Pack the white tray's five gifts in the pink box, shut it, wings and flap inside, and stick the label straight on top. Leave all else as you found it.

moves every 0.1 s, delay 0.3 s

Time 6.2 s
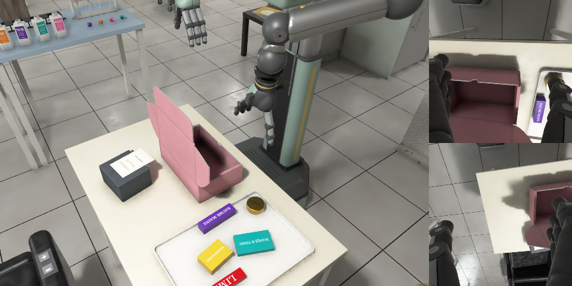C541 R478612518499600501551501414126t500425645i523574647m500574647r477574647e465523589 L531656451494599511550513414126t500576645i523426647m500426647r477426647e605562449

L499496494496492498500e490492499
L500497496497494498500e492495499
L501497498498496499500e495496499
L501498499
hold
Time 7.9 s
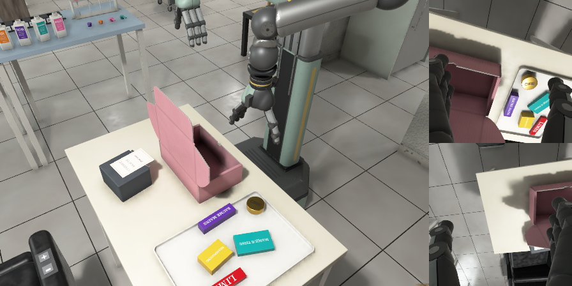C541 R478612518499600501551501414126t500425645i523574647m500574647r477574647e465522589 L530654445500600500570500429126t500576645i523426647m500426647r477426647e599556448

B502520492
B504529489
B505537487
B505544484
B506550482
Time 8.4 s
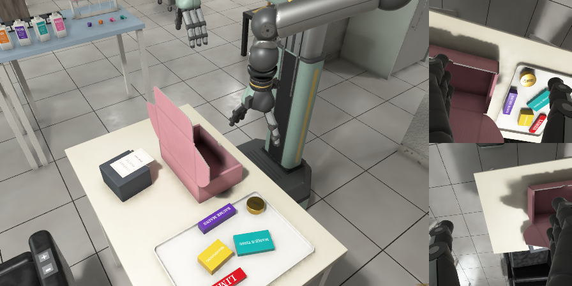C541 R478611516500600500550500413126t500425645i523574647m500574647r477574647e467522586 L530654442500600500570500428126t500576645i523426647m500426647r477426647e599556443

B506554480
B507557479
B507557479
B507556479
B507556479
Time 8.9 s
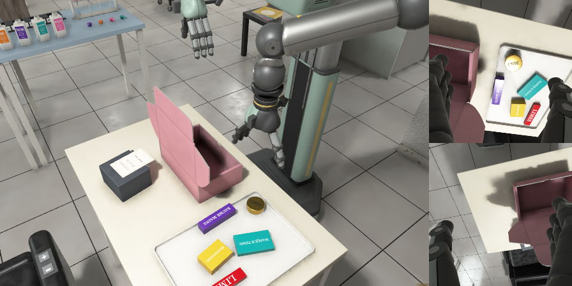C541 R484612496500600501544501410126t500425645i523574647m500574647r477574647e476522570 L531654419500600500564500423126t500576645i523426647m500426647r477426647e599556419

B507552481
B506547483
B505542485
B504535487
B503526490
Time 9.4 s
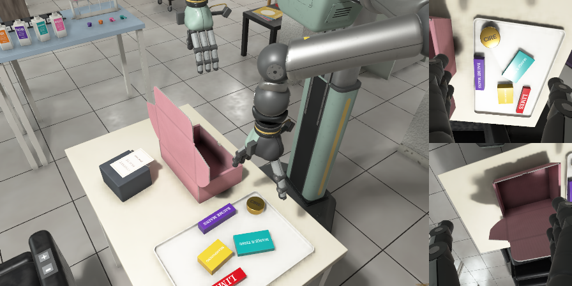C541 R489612475500600501537501407126t500425645i523574647m500574647r477574647e486522549 L529654394500600501558501419126t500576645i523426647m500426647r477426647e597556389

B501517493
B500509497
hold
hold
hold
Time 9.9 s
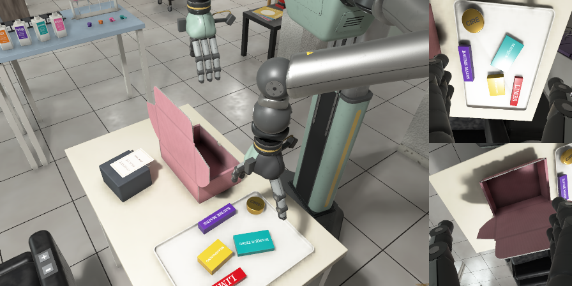C541 R490612465500600501533501406126t500425645i523574647m500574647r477574647e491522538 L527654382500600501555501416126t500576645i523426647m500426647r477426647e595556373

hold
hold
hold
hold
hold
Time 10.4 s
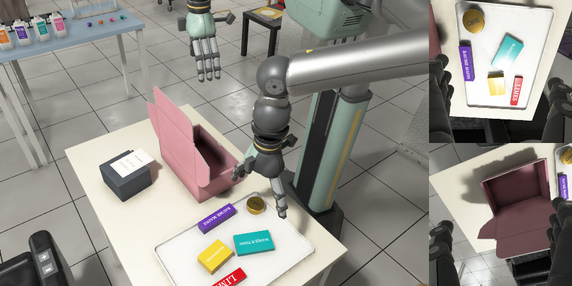C541 R490611465500600501533501406126t500425645i523574647m500574647r477574647e491522537 L527654383500600500555500417126t500576645i523426647m500426647r477426647e595556372

hold
R492505507499505496500e495504506 L494504497500499500500t500499500i500501500m500501500r500501500
R481513512497511491500t500504500i500496500m500496500r500496500e488509517 L485510491500497500500t500496500i500504500m500504500r500504500
R465522520495518484500t500507500i500493500m500493500r500493500e477524530 L473518484499495500500t500492500i500508500m500508500r500508500
R454529526493523479500t500510500i500490500m500490500r500490500e471538539 L462523479499494500500t500490500i500510500m500510500r500510500
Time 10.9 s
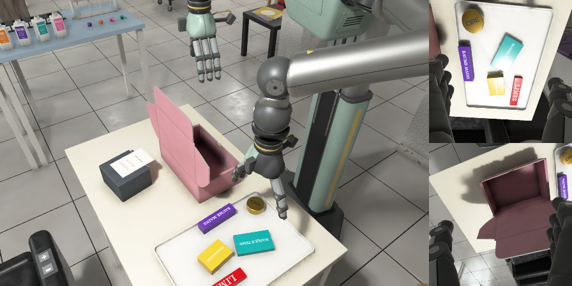C541 R490612465500600500533500405126t500425645i523574647m500574647r477574647e491522537 L527654382500600500555500417126t500576645i523426647m500426647r477426647e595556372

R449534530492526476500t500510500i500490500m500490500r500490500e473546540 L458527477499493500500t500489500i500510500m500510500r500510500
R450535531492526476500t500509500i500489500m500489500r500489500 L459528476499493500500t500491500i500510500m500510500r500510500
R453533530492526477500t500507499i500489499m500489499r500489499 L467530479499494501500t500493500i500510500m500510500r500510500
R455533529492527477500t500506499i500489499m500489499r500489499 L476532483499495501500t500494500i500511500m500511500r500511500
R456532527492527477500t500506500i500489500m500489500r500489500 L487529490499497501500t500494500i500511500m500511500r500511500
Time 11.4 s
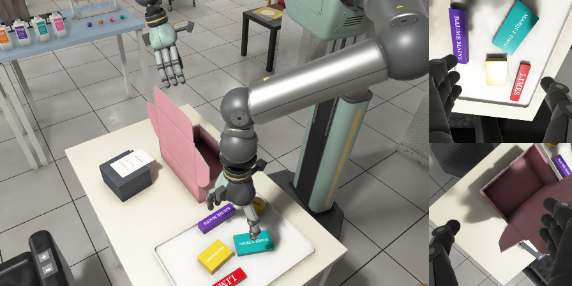C541 R469626477532593483491485402108t500436646i523562647m500562647r477562647e480537554 L509667372501600500564500423107t500564645i523439647m500439647r477439647e577559375

R459529522492526477500t500507499i500489500m500489500r500489500 L495522497t500493500i500510500m500510500r500510500
R466523511492526477500t500508499i500489500m500489500r500489500 L500511500t500492499i500504500m500504500r500504500
R473516498493526478500t500509500i500489500m500489500r500489500 Lt500491499i500504500m500504500r500504500
R483508491494521482500t500510500i500489500m500489500r500489500 Lt500494500i500500499m500500499r500500499
R492503490496515487500t500510500i500488500m500488500r500488500 Li500505500m500505500r500505500
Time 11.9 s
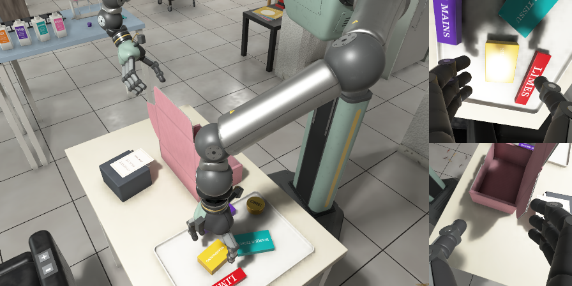C541 R445643489552568448438488422083t500445645i523545646m500545646r477545646e475563562 L499682366500600500568500427083t500555646i523454647m500454647r477454647e561569382

R498500494498508494500t500510500i500488500m500488500r500488500 L501499501t500501500i500501500m500501500r500501500
R501499499499503498500t500510500i500488500m500488500r500488500 Lt500498499
R501499502499501500500t500511500i500489500m500489500r500489500 L501499502t500497500i500501500m500501500r500501500
R502499502t500512500i500495500m500495500r500495500 Lt500488500i500506500m500506500r500506500
Rt500512500i500496500m500496500r500496500 Lt500498500i500499500m500499500r500499500
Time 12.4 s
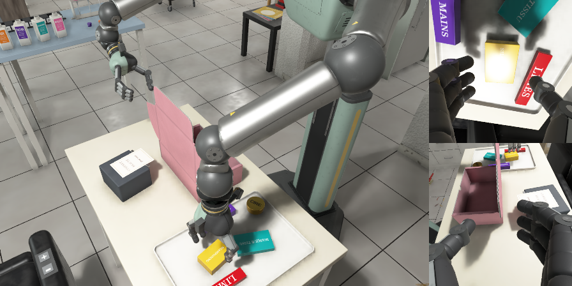C541 R438646484549550429417501444053t500458645i523528647m500528647r477528647e478578554 L499682366500600500568500427074t500549645i523457647m500457647r477457647e561569382

Rt500512500 Lt500499500i500498500m500498500r500498500
Rt500503500i500499500m500499500r500499500
Rt500506498i500495499m500495499r500495499
R503498502t500501500i500499500m500499500r500499500 Lt500501500
R504497503t500505500
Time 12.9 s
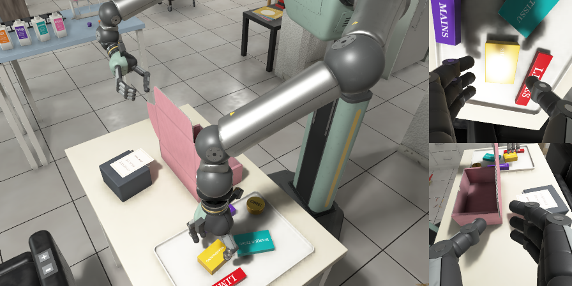C541 R437646484549550428417500444029t500473645i523520647m500520647r477520647e478578554 L499682366500600500568500427069t500544645i523457647m500457647r477457647e561570382

R504497503
Rt500501500
Rt500508498i500496499m500496499r500496499
Rt500501500i500501500m500501500r500501500
Rt500502500i500499500m500499500r500499500 L501499501t500499500i500501500m500501500r500501500
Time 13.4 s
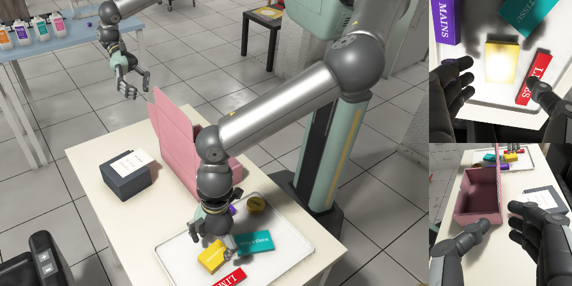C541 R438646485549550428417500444023t500478645i523518646m500518646r477518646e478578555 L499682366500600500568500427070t500545645i523457647m500457647r477457647e561570382

Rt500499501i500502501m500502501r500502501 L501504501t500497500
L501512502t500499500
Ri500501500m500501500r500501500 L501520502t500498500i500501500m500501500r500501500
L501525501t500495500i500504500m500504500r500504500
L501523501t500497500i500503500m500503500r500503500
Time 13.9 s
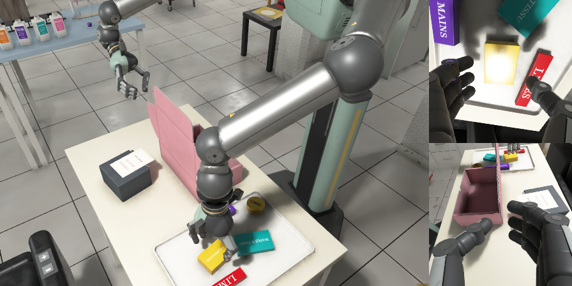C541 R438646485549550428417500444021t500480645i523518647m500518647r477518647e478578555 L499684366500600500568500427069t500544645i523457647m500457647r477457647e561570382

L501516501t500495500i500505500m500505500r500505500
L501508501t500495500i500505500m500505500r500505500
Lt500495500i500505500m500505500r500505500
Lt500495500i500505500m500505500r500505500
L501498501t500495500i500505500m500505500r500505500
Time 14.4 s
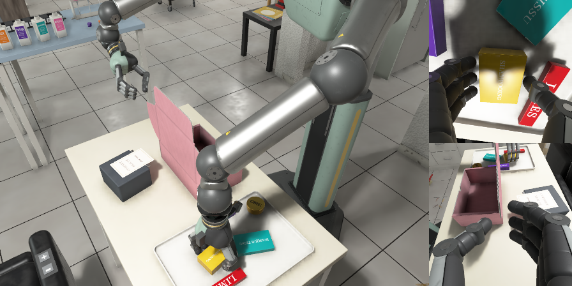C541 R438646485549550428417500444022t500479645i523519646m500519646r477519646e478578555 L499695366500600500568500427061t500540645i523461647m500461647r477461647e557578385

Lt500498500i500505500m500505500r500505500
Li500501500m500501500r500501500
L501497501t500494499i500501500m500501500r500501500
L501490501t500490498i500502499m500502499r500502499e497492501
L501480502t500489498i500504499m500504499r500504499e499487497
L502463503i500505499m500505499r500505499e507480492
L504451505i500506499m500506499r500506499e512474489
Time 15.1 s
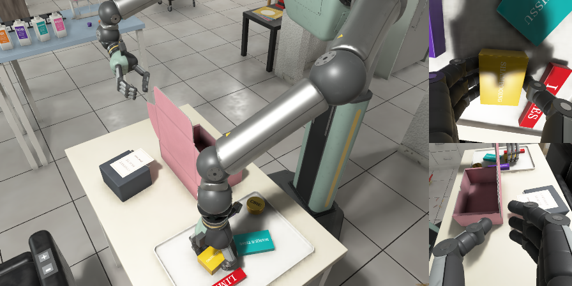C541 R438646485549550428417500444022t500479645i523519646m500519646r477519646e478578555 L499696366500600500568500427052t500536645i523466647m500466647r477466647e557578386

L512452516500501500500e521472487
L523463529e529477487
L531478539501502500500e531487487
L534492544501503500500e527495490
L531499549500503499500
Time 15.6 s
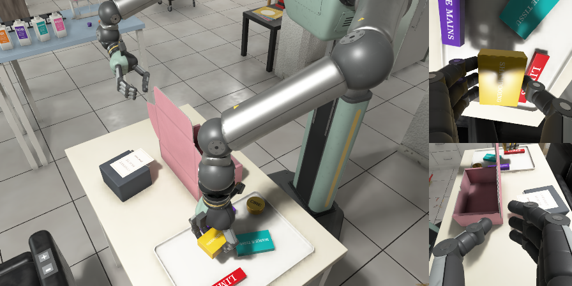C541 R438646485549550428417500444022t500479645i523519646m500519646r477519646e478578555 L501677368500600499568500427050t500534645i523466646m500466646r477466646e565566380

L524500552500503499500
L508499555501503500500
L492499556501504500500
L479499554500504499500e456502515
L471500551500503499500e450501520
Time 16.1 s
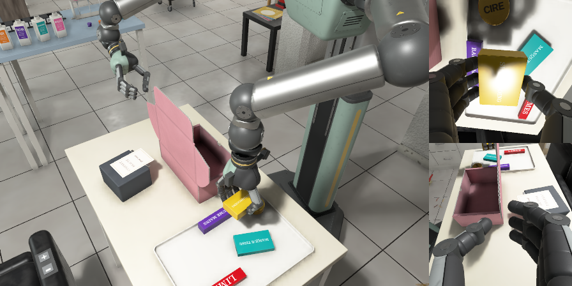C541 R438646485549550428417500444022t500479645i523519646m500519646r477519646e478578555 L517672392500600499564499423050t500534645i523466646m500466646r477466646e579562375

L467499548501503500500e452501523
L467499549501503500500
L468498548500503501500
L471499546
L477498536500502500500
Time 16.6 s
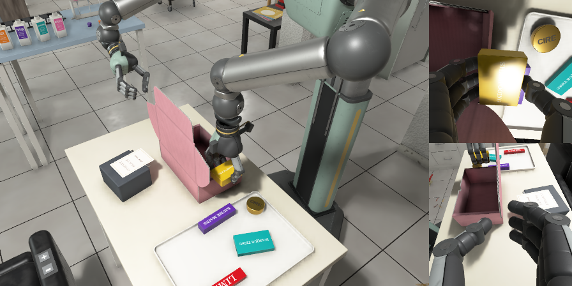C541 R438646485549550428417500444022t500479645i523519646m500519646r477519646e478578555 L506672420500600500559500419050t500534645i523466646m500466646r477466646e559563383

L484499525
L492499512
hold
hold
hold
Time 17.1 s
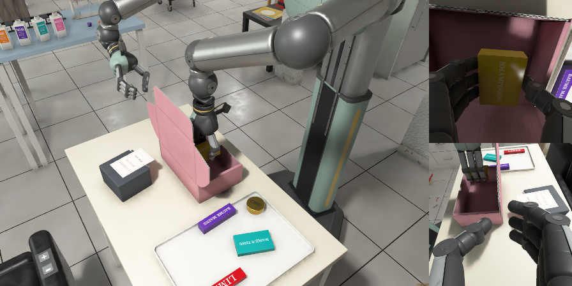C541 R438646485549550428417500444022t500479645i523519646m500519646r477519646e478578555 L492672441501600500556499417050t500534645i523466646m500466646r477466646e540566397

hold
hold
L501499500
L501500499
hold
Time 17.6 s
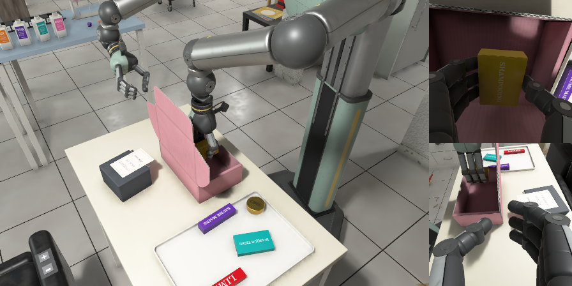C541 R438646485549550428417500444022t500479645i523519646m500519646r477519646e478578555 L492672442500600500556500417050t500534645i523466646m500466646r477466646e540566397

hold
hold
L502507500
L502517499e497509504
L502530499e496515506
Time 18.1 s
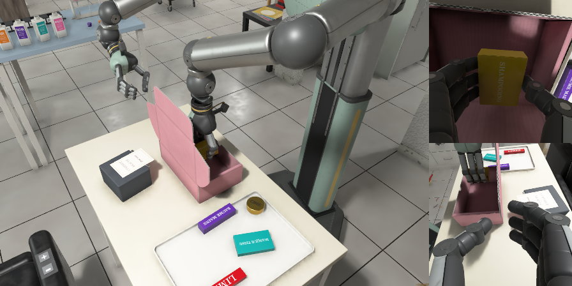C541 R438646485549550428417500444022t500479645i523519646m500519646r477519646e478578555 L492672442500600500556500417050t500534645i523466646m500466646r477466646e540566397

L502538499e494521509
L502538499
L501531500
L501522500
L501514501t500493499i500504500m500504500r500504500
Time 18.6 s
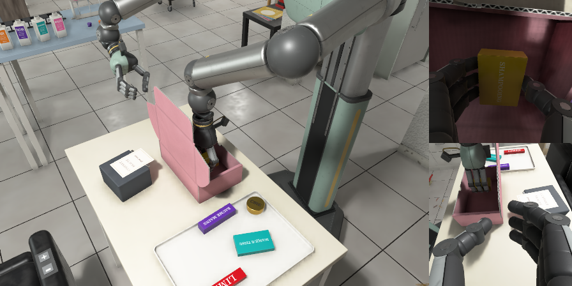C541 R438646485549550428417500444022t500479645i523519646m500519646r477519646e478578555 L492685441501600500556500417050t500534645i523466646m500466646r477466646e538573399

L501505500t500498500i500501500m500501500r500501500
Lt500501500i500499500m500499500r500499500
L501497500
Lt500501500i500499500m500499500r500499500
Li500499500m500499500r500499500
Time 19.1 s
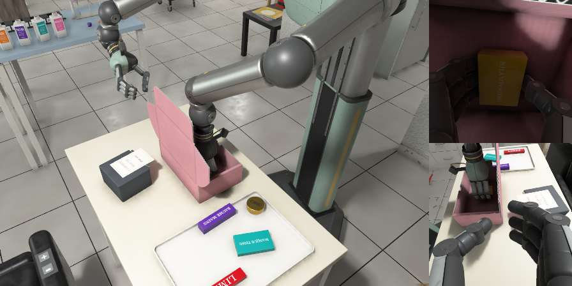C541 R438646485549550428417500444022t500479645i523519646m500519646r477519646e478578555 L492696441500600500556500417051t500535645i523466647m500466647r477466647e538579402

Lt500503500i500497500m500497500r500497500
Lt500505500i500496500m500496500r500496500
L501496501t500497500i500503500m500503500r500503500
L501487501t500495500i500505500m500505500r500505500
L502474500
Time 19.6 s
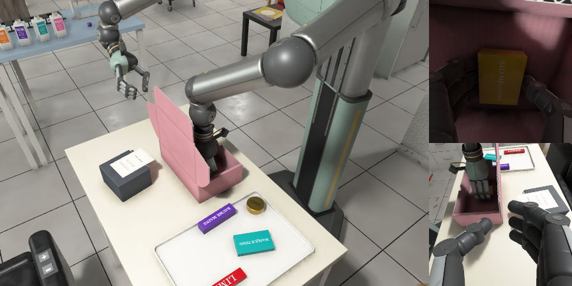C541 R438646485549550428417500444022t500479645i523519646m500519646r477519646e478578555 L492695441500600500556500417055t500537645i523464647m500464647r477464647e538579402

L503457497t500498500i500505500m500505500r500505500
L508450490t500497499i500501500m500501500r500501500e512468483
L520461475t500499500e521472477
L530477460t500499500i500501500m500501500r500501500
L535490452t500496499i500503499m500503499r500503499
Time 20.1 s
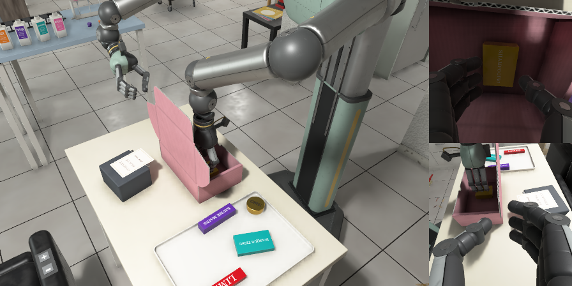C541 R438646485549550428417500444022t500479645i523519646m500519646r477519646e478578555 L493682440500600500556500417049t500534645i523468647m500468647r477468647e540573398

L536496449500501500500t500499500i500501500m500501500r500501500
L536500449t500499500
L534500450t500496499i500502500m500502500r500502500e545495480
L530499448t500499500i500500501m500500501r500500501e540494485
L521499446t500501500i500501500m500501500r500501500
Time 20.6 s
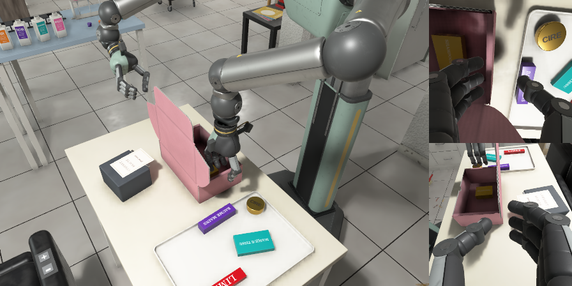C541 R438646485549550428417500444022t500479645i523519646m500519646r477519646e478578555 L509673416500600500555500417045t500532645i523469646m500469646r477470646e560564382

L508500443t500501500
L496500441
L486500443
L480500445
L478500445499501500500e468501509
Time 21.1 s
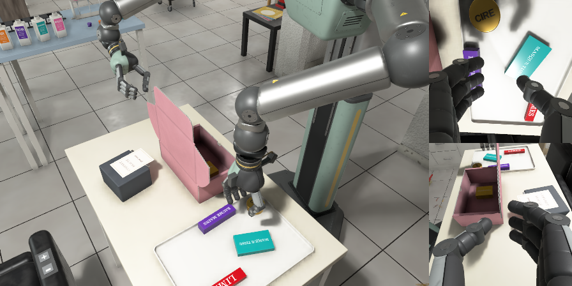C541 R438646485549550428417500444022t500479645i523519646m500519646r477519646e478578555 L519673389500600500555500417043t500531645i523470647m500470647r477470647e581562374

L479501446
L480506450
L484514458
L491519476
L497518491
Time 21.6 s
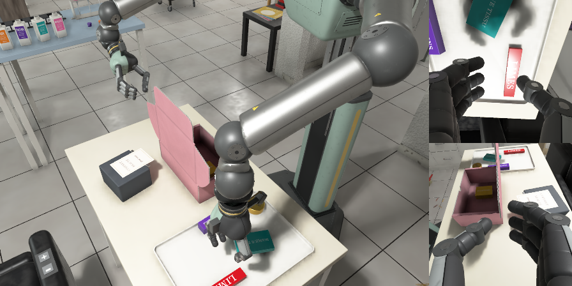C541 R438646485549550428417500444022t500479645i523519646m500519646r477519646e478578555 L507675356500600501554500416043t500531645i523470647m500470647r477470647e570563378

L501510499
hold
L502498501
hold
L501501501t500498500i500502500m500502500r500502500
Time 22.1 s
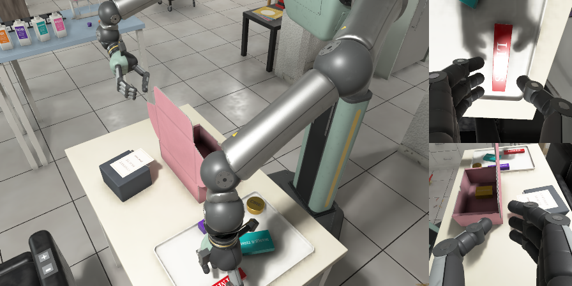C541 R438646485549550428417500444022t500479645i523519646m500519646r477519646e478578555 L503683346500600500554500416043t500531645i523470647m500470647r477470647e558573384

L501507502
L502513502t500500501i500501500m500501500r500501500
L503520503t500499500
L503523503t500496500i500502500m500502500r500502500
L502520503t500498500
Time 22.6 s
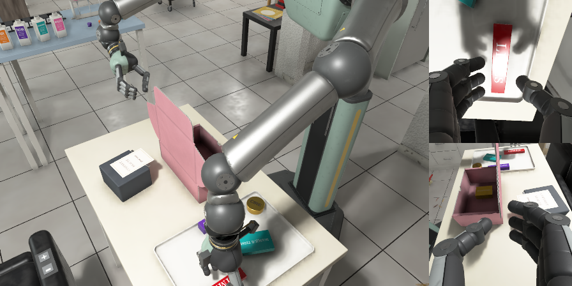C541 R438646485549550428417500444022t500479645i523519646m500519646r477519646e478578555 L503685346500600500555500416041t500530645i523472647m500472647r477472647e557574385

L502513503t500495500i500505500m500505500r500505500
L502505502t500495500i500505500m500505500r500505500
L502500502t500495500i500505500m500505500r500505500
Lt500495500i500505500m500505500r500505500
Lt500495500i500505500m500505500r500505500
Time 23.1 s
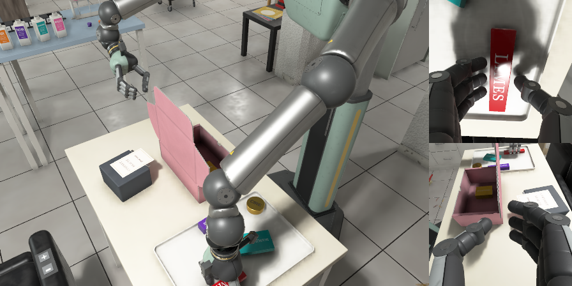C541 R438646485549550428417500444022t500479645i523519646m500519646r477519646e478578555 L504696347500600500555500416034t500527645i523475647m500475647r477475647e554582388

Lt500495500i500505500m500505500r500505500
Lt500499500i500501500m500501500r500501500
Lt500496498i500501499m500501499r500501499
Lt500492497i500503498m500503498r500503498
L502498503t500491496i500504498m500504498r500504498
Lt500492497
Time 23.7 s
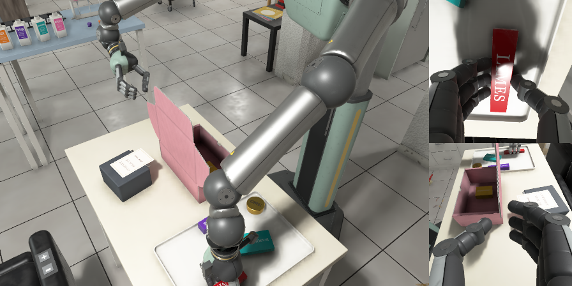C541 R438646485549550428417500444022t500479645i523519646m500519646r477519646e478578555 L504696347500600500555500416025t500523645i523480647m500480647r477480647e554582388

Li500504499m500504499r500504499
Lt500492498
hold
hold
L502490502
L502480503
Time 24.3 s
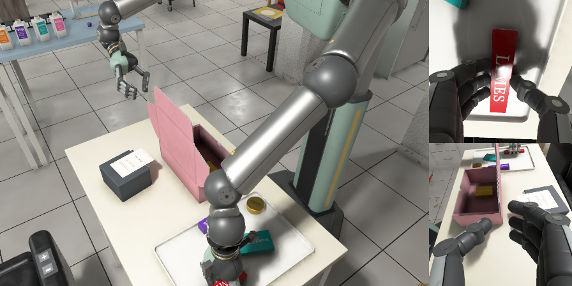C541 R438646485549550428417500444022t500479645i523519646m500519646r477519646e478578555 L504696347500600500555500416024t500521644i523480646m500480646r477480646e555582388

L502463504
L503449507
L506452521e528474484
L511466541
L515481553
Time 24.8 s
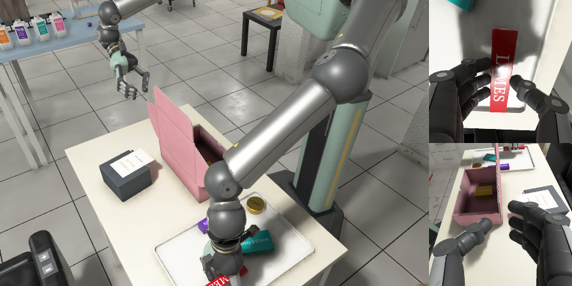C541 R438646485549550428417500444022t500479645i523519646m500519646r477519646e478578555 L504688347500600500554500416024t500521645i523480646m500480646r477480646e559575384

L515492560
L516499562
L516500562
L516500562501499500500
L516500562e496502501
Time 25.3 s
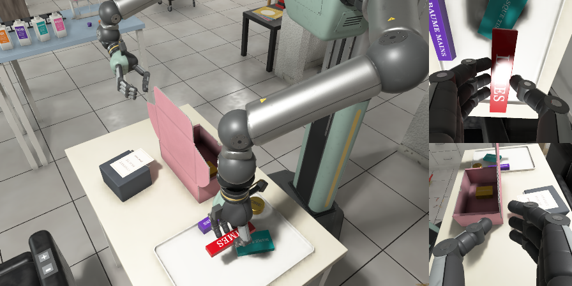C541 R438646485549550428417500444022t500479645i523519646m500519646r477519646e478578555 L510672368499600499554499416024t500521645i523480646m500480646r477480646e576565375

L510499562e485501504
L502499562e475501507
L490500559e461502513
L477500557e449503520
L467499553
